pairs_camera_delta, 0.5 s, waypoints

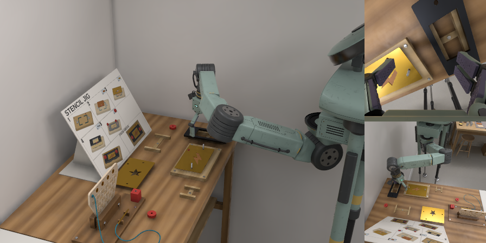R 85 35 2006, -1 89 46, 76 -30 58, 108. Base. Camera 1048, 1 -88 -47

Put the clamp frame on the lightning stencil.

position x=+19 y=-29 z=+57 rotation rx=+0.7 ry=-26.9 rz=-13.9 | base forward=+0 left=+0 turn_left=+0.0
